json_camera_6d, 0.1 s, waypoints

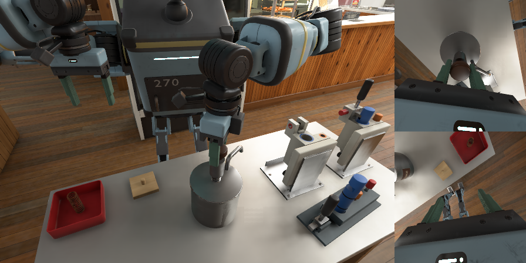R -265 -80 521, 1 80 60, -100 1 1, 81. L 47 52 472, 0 80 60, 39 -55 74, 40. Base. Camera 538, 0 -80 -60
{"right": {"position": [-0.265, -0.080, 0.521], "rotation": [0.001, 0.596, -0.803, -1.000, 0.008, 0.005], "gripper": 0.081}, "left": {"position": [0.047, 0.052, 0.472], "rotation": [-0.919, -0.234, 0.317, 0.394, -0.548, 0.738], "gripper": 0.040}, "base": [0.000, 0.000, 0.000]}

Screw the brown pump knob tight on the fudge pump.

{"right": {"position": [-0.265, -0.080, 0.520], "rotation": [0.001, 0.596, -0.803, -1.000, 0.007, 0.004], "gripper": 0.081}, "left": {"position": [0.047, 0.053, 0.472], "rotation": [-0.260, -0.571, 0.779, 0.966, -0.159, 0.205], "gripper": 0.030}, "base": [0.000, 0.000, 0.000]}
